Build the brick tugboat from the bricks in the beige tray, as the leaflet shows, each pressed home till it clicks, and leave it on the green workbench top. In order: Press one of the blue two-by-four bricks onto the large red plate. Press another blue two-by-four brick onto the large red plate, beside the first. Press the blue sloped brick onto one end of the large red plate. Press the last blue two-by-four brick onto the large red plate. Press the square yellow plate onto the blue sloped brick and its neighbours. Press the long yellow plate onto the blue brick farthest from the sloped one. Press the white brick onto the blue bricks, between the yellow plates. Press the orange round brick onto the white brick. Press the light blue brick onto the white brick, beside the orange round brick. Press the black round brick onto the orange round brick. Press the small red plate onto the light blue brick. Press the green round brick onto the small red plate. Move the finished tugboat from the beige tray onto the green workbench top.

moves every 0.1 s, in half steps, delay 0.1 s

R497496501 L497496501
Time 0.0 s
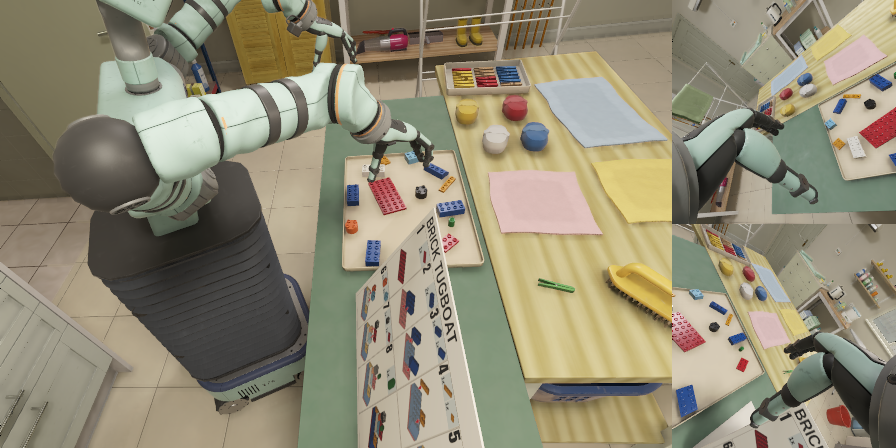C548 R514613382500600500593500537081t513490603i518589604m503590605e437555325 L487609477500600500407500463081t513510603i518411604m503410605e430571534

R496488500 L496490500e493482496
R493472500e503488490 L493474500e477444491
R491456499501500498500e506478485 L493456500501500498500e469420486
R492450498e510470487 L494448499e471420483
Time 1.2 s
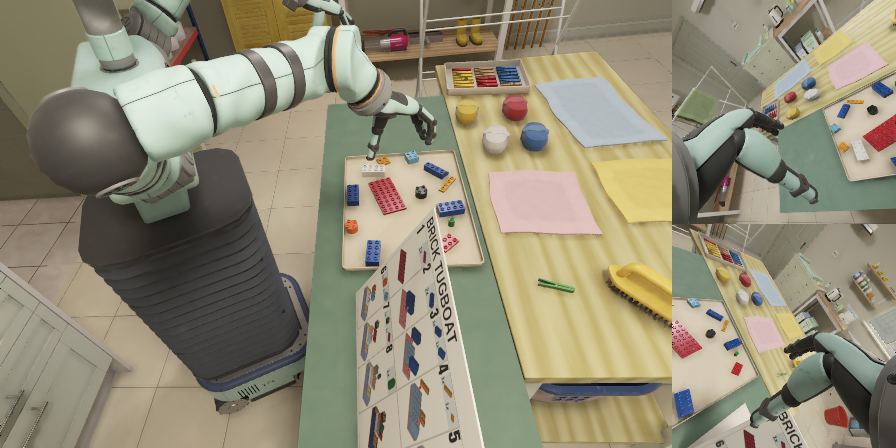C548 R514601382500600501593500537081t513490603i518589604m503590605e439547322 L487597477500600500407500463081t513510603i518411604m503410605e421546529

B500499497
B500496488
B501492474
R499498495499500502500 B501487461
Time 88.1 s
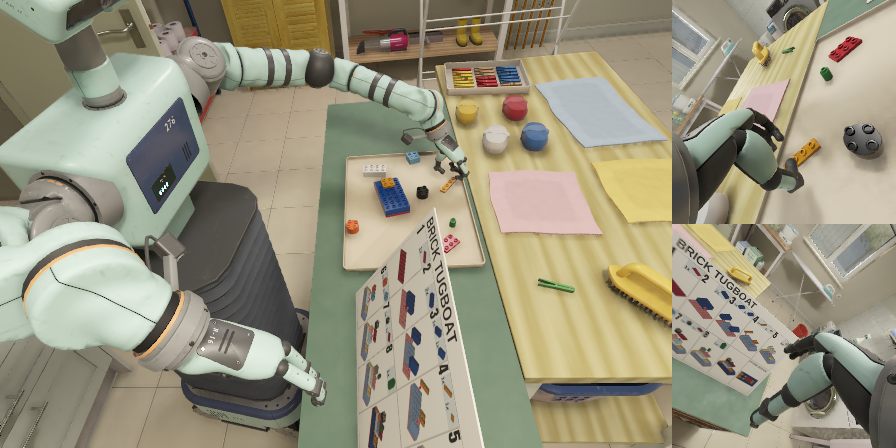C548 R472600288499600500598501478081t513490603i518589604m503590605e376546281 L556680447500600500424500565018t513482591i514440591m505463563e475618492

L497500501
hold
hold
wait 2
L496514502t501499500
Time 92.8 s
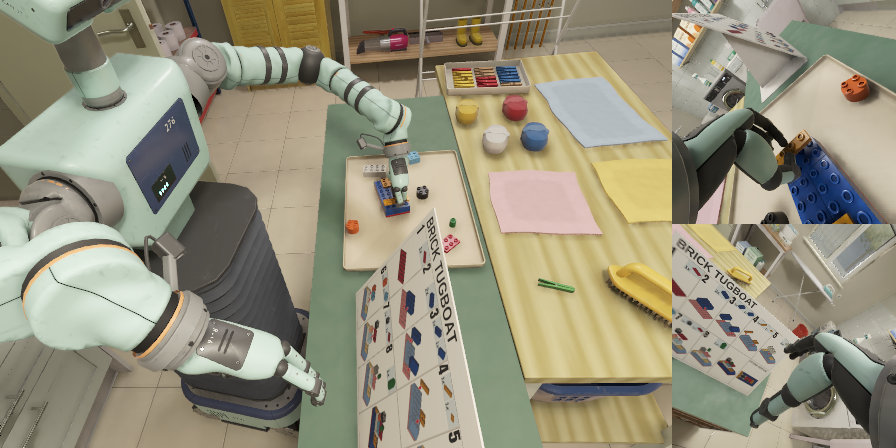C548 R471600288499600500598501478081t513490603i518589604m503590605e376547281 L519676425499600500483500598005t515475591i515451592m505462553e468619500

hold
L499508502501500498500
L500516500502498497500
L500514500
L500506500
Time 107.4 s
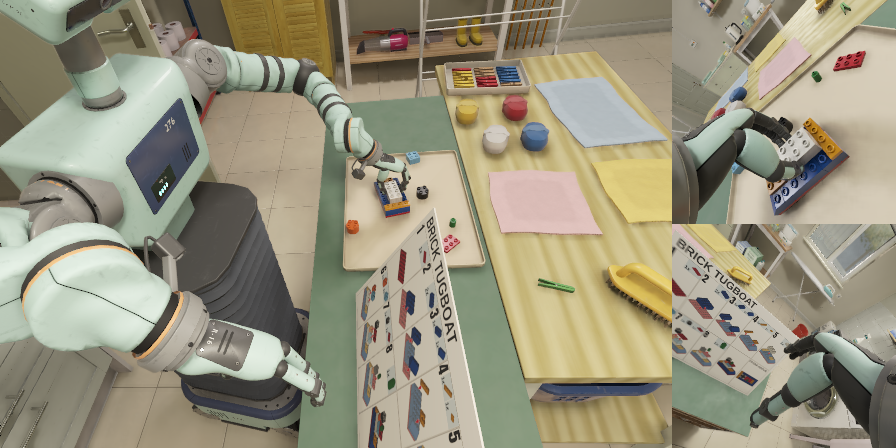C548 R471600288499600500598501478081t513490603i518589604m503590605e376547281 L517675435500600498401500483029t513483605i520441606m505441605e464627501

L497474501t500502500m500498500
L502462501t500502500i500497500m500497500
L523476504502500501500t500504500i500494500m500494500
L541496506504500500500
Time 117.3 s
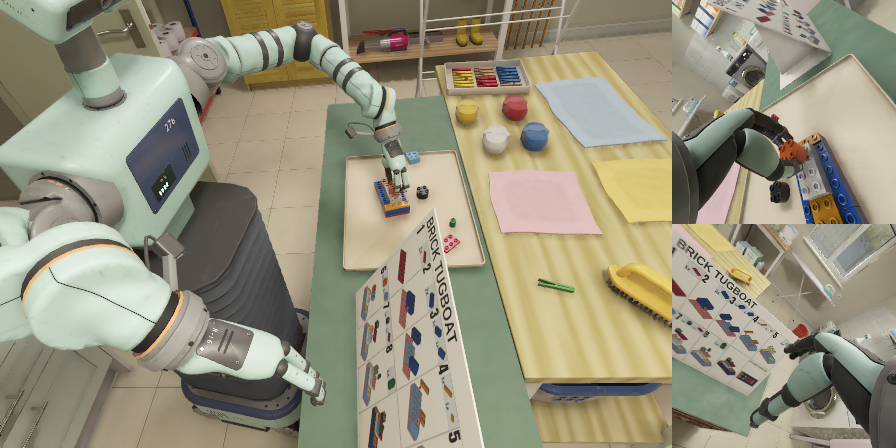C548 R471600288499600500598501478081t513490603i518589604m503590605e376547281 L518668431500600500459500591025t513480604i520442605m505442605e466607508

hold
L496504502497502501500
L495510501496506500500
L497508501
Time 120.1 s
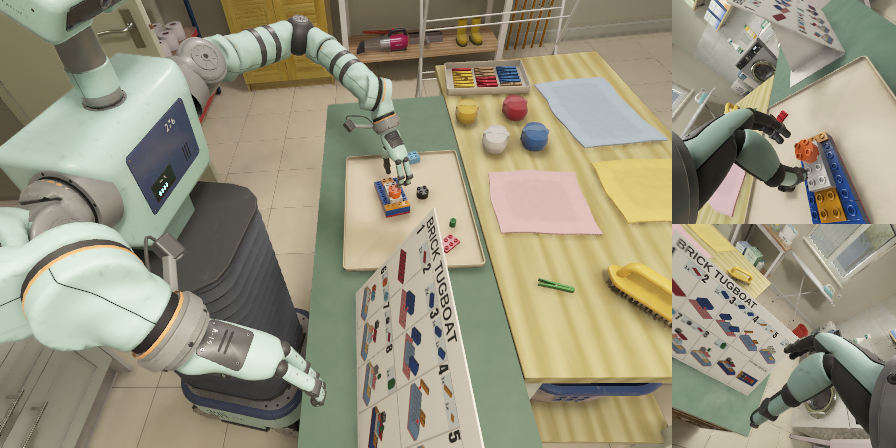C548 R471600288499600500598501478081t513490603i518589604m503590605e376547281 L520664437501600498442502582047t513491604i520432605m505431605e462603512

L525514564502444501500
L524518565502442501500
L526518566500440500500
L525518564500440500500t500499500
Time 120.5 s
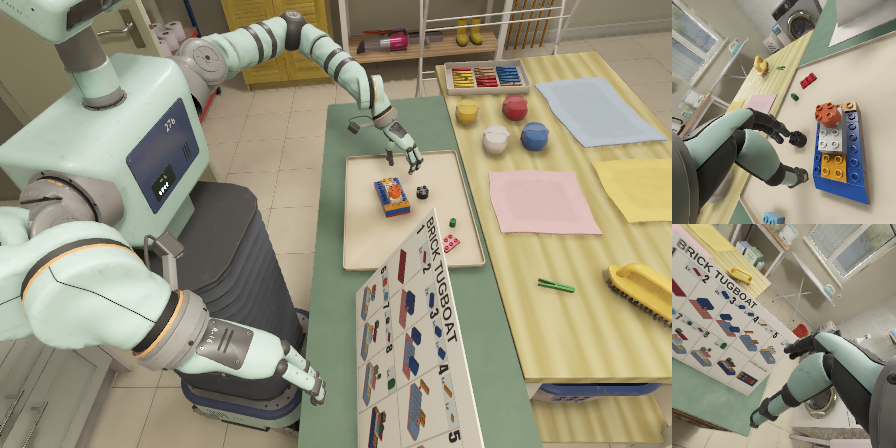C548 R471600288499600500598501478081t513490603i518589604m503590605e376547281 L526668451500600498413501549048t513491605i520431605m505431605e458602516

L525518564503442499500
L525518564503442499500
L525518564502440501500
L524516561502444501500
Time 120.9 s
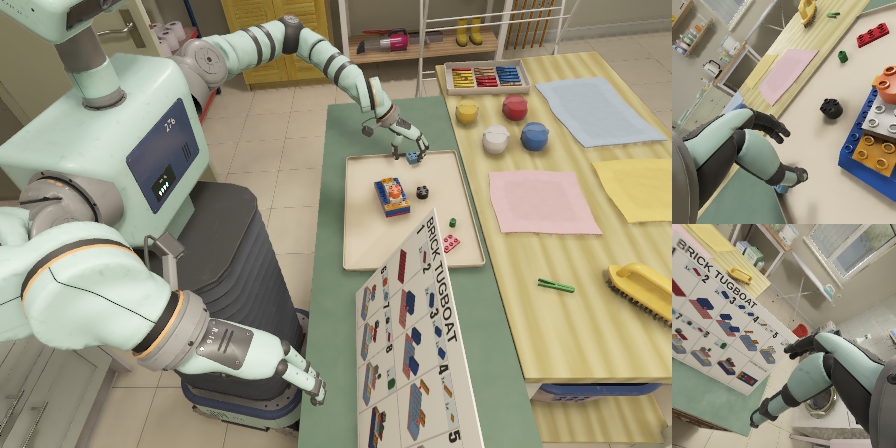C548 R471600288499600500598501478081t513490603i518589604m503590605e376547281 L532672465500600499400501506047t513491604i520431605m505431605e456606516

L520514556502450501500
L516512544502460501500e510508492
L509508531500470500500
L504504516500484500500
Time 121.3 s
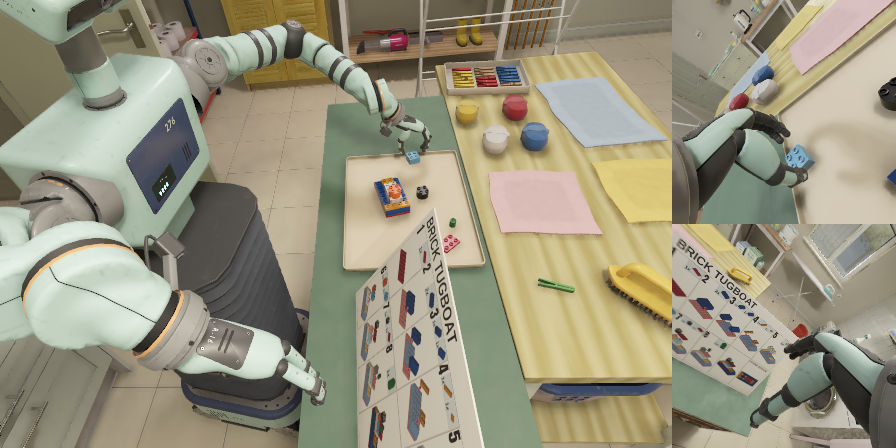C548 R471600288499600500598501478081t513490603i518589604m503590605e376547281 L535676475500600499403500475047t513491604i520431605m505431605e457608515

L500502504
hold
L498500499
hold
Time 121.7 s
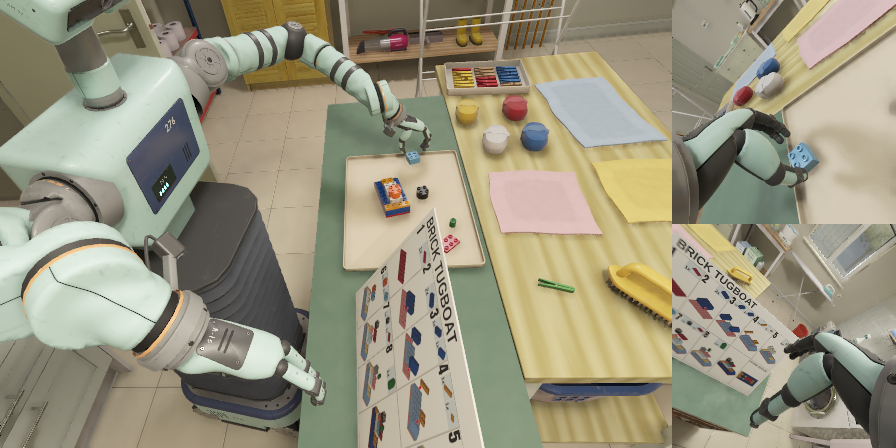C548 R471600288499600500598501478081t513490603i518589604m503590605e376547281 L536676476500600500404500473047t513491604i520431605m505431605e458608515

hold
hold
L498514499t500498500i500501500m500501500
L497528498501500498500t501490499i499505500m500504500
L497524501t500497500i500501500m500501500
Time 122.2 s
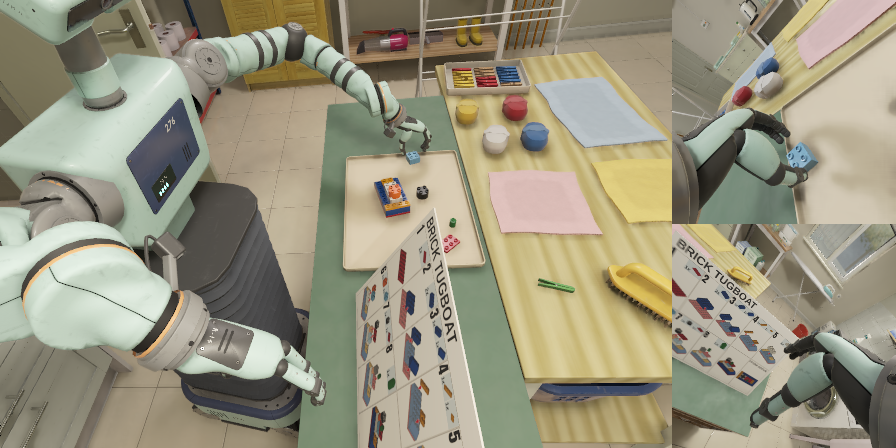C548 R471600288499600500598501478081t513490603i518589604m503590605e376547281 L536679476500600500404500473045t513490604i520432605m505432605e458611514

L497516501t500490499i499506500m500505500
Lt499503500i500499500m500500501
Li500499500
Lm500499500
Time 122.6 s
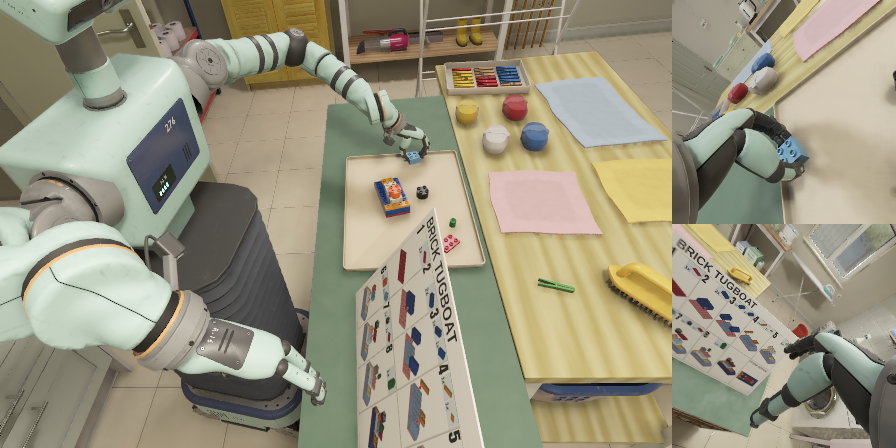C548 R471600288499600500598501478081t513490603i518589604m503590605e376547281 L536682476500600500404500473036t513484604i520435605m505435605e458612513

hold
L500498500t500497500i500503500m500504499
Lt501495500i500505500m500505500
Li500505500m500505500
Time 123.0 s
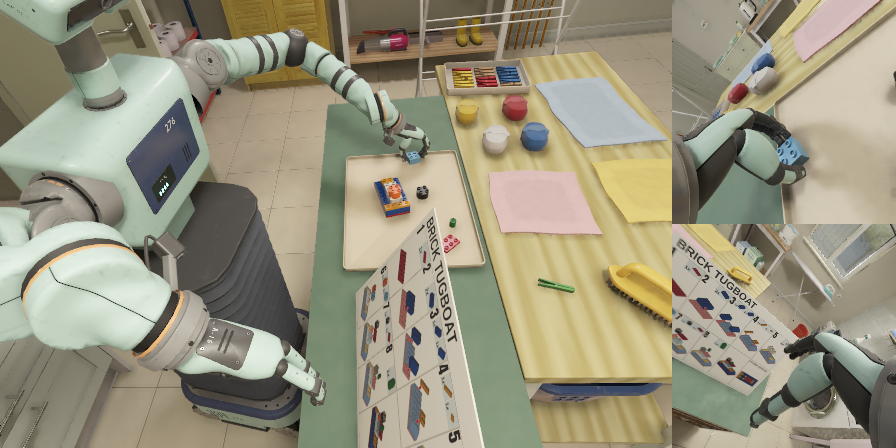C548 R471600288499600500598501478081t513490603i518589604m503590605e376547281 L536683476500600500404500473036t512485604i520436605m505437605e458612513

Lt500496500i500505500m500505500
Lt500496500i500505500m500505500
L497496501i500505500m500505500
Lt500499500i500501500m500501500
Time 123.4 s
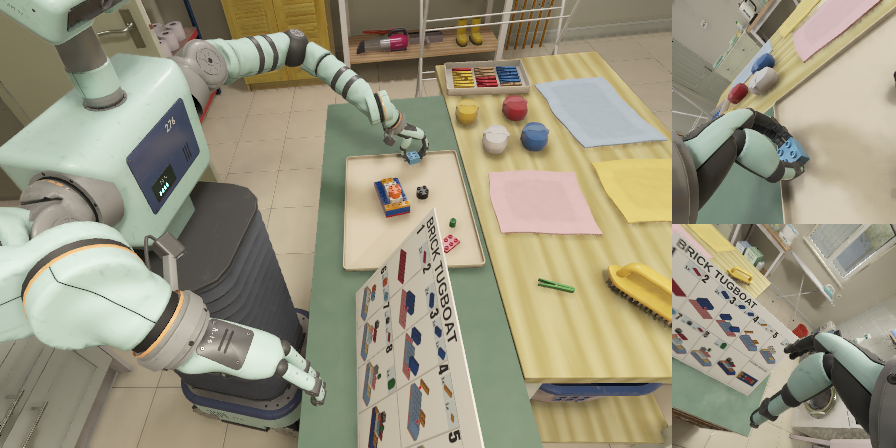C548 R471600288499600500598501478081t513490603i518589604m503590605e376547281 L536682476500600500404500473029t513483604i520441605m505441606e458612513

Lt500493499i500502500m500502499
Lt501486497i499505499m500505498
Lt501483496i499507498m500507497
L498496499
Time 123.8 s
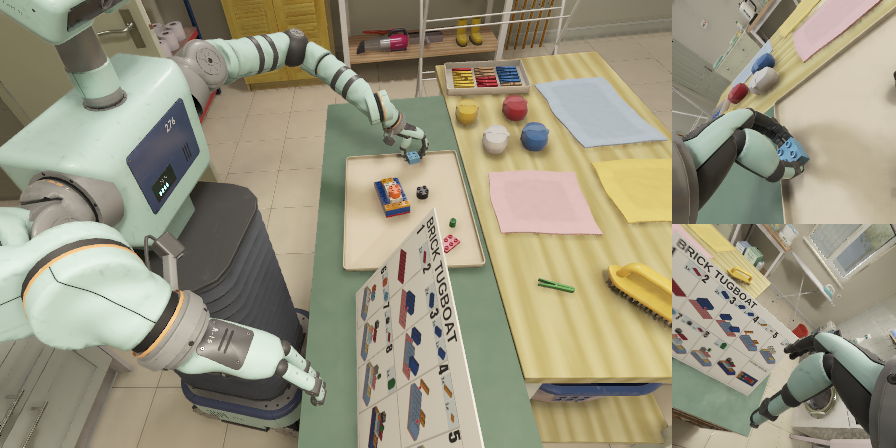C548 R471600288499600500598501478081t513490603i518589604m503590605e376547281 L536682476500600500404500473027t513481604i520441605m506441605e458612513

L495486492t501484496i499509498m499509497
L490474482
L479470464500502500500
L471470448499504502500
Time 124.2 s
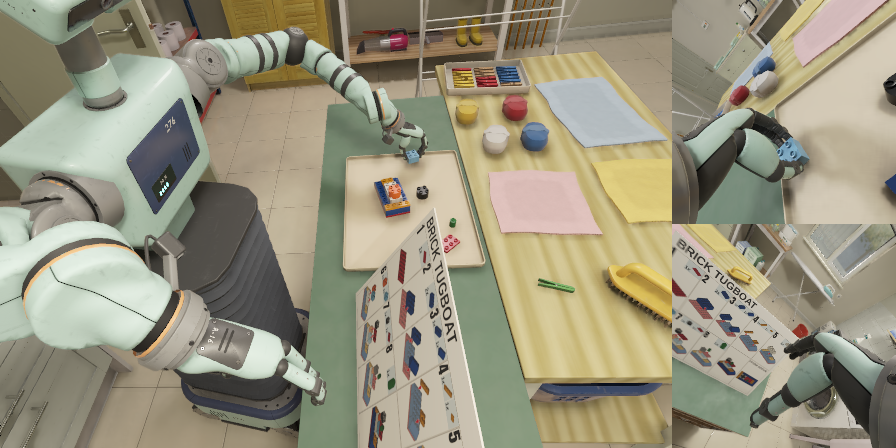C548 R471600289499600500598501478081t513490603i518589604m503590605e376547281 L534678472501600500403501474026t513481604i520442605m505442605e458611514

L465466433499506502500
L459464424502506501500
L456462421502506501500
L456460421500506500500
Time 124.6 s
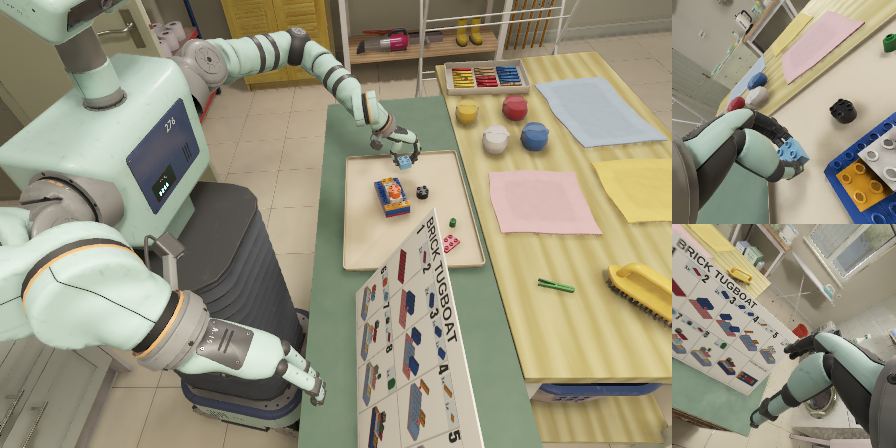C548 R471600288499600500598501478081t513490603i518589604m503590605e376547281 L525671455500600501402500478026t513481604i520442605m505442605e461612511

L461462425500506500500
L466468436499506502500e527502474
L472474449e523500477
L477480461500504500500
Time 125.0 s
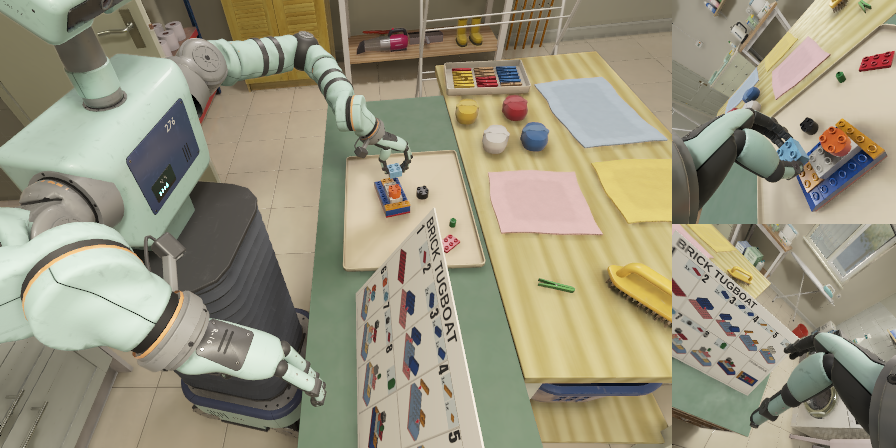C548 R471600288499600500598501478081t513490603i518589604m503590605e376547281 L518664441500600500402500482026t513481604i520442605m505442605e466613506

L487490478500502500500
L494500494
hold
L499500502
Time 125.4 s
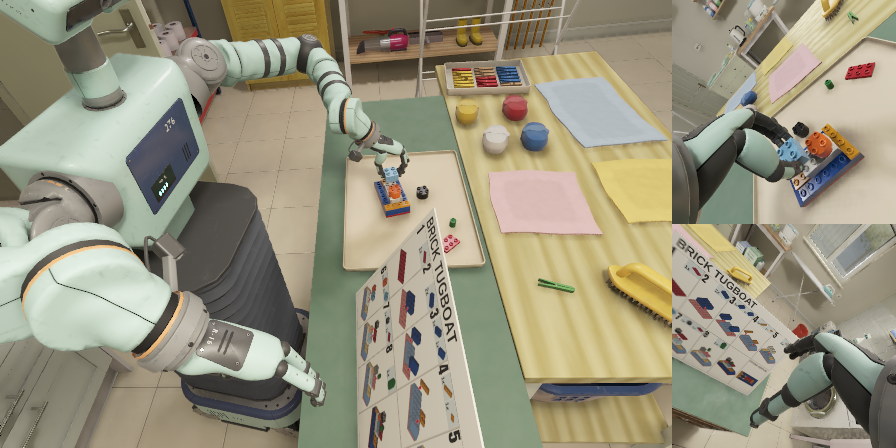C548 R471600288499600500598501478081t513490603i518589604m503590605e376547281 L516664438500600501402500483026t513481604i520442605m505442605e467613504

hold
hold
hold
L498506503497502498500
L500514504495504497500
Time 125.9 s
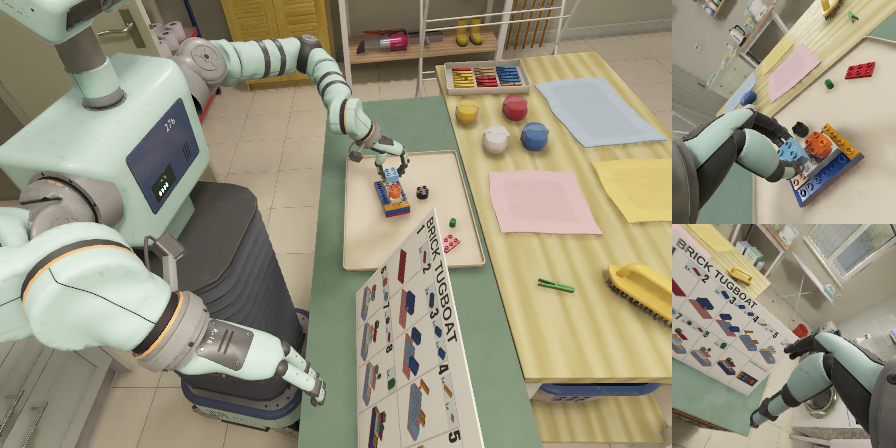C548 R471600288499600500598501478081t513490603i518589604m503590605e376547281 L516665438500600500401500483026t513481604i520442605m505442605e467614505

L501520503497502498500
L499524502
L498516499
L499506497
